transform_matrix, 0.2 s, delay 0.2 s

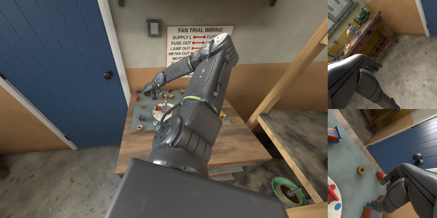R 319 -655 951, 6 -40 -91, 99 17 -1, 24, tips 12 14 104, 13 65 105, 5 36 62, -9 34 55, -18 33 50. L 505 262 1066, 0 0 -100, -100 0 0, 81, tips 13 10 103, 18 -89 104, 3 -90 105, -11 -90 102, -24 -88 86. Base. Head -75 43. Camera 73 -81 1406, 19 -71 -68, -97 -26 0
right matrix: -0.157 0.986 0.059 0.319 0.901 0.167 -0.400 -0.655 -0.404 -0.009 -0.915 0.951; gripper: 0.024; thumb: 0.012 0.014 0.104; index: 0.013 0.065 0.105; middle: 0.005 0.036 0.062; ring: -0.009 0.034 0.055; little: -0.018 0.033 0.050
left matrix: 0.000 -1.000 -0.002 0.505 -1.000 0.000 0.000 0.262 0.000 0.002 -1.000 1.066; gripper: 0.081; thumb: 0.013 0.010 0.103; index: 0.018 -0.089 0.104; middle: 0.003 -0.090 0.105; ring: -0.011 -0.090 0.102; little: -0.024 -0.088 0.086
base: 0.000 0.000 0.000
head: -1.310 0.751

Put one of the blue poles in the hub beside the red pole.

right matrix: -0.304 0.922 0.240 0.414 0.727 0.387 -0.568 -0.729 -0.616 0.002 -0.788 0.955; thumb: 0.012 0.013 0.104; ring: -0.009 0.034 0.056; little: -0.018 0.033 0.049
left matrix: 0.000 -1.000 0.000 0.504 -1.000 0.000 0.000 0.262 0.000 0.000 -1.000 1.066
head: -1.308 0.751
